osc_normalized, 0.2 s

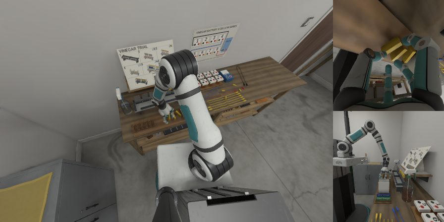R 471 117 65, -2 -34 -94, -6 -94 34, 27, tips 0 -20 147, 58 -19 147, 13 18 146, -13 18 146, -58 -19 147. Base. Head -5 58. Camera 11 182 892, 52 -5 -85, -9 -100 0

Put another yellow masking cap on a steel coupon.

[-0.003, 0.000, -0.060, 0.012, 0.000, -0.023, 0.65, 0.000, 0.000, 0.000, 0.000, 0.000, 0.000, 0.000, 0.000, 0.000, 0.000, 0.000, 0.000, 0.000, 0.000, 0.000, 0.000, 0.000, 0.000, 0.000, 0.000]
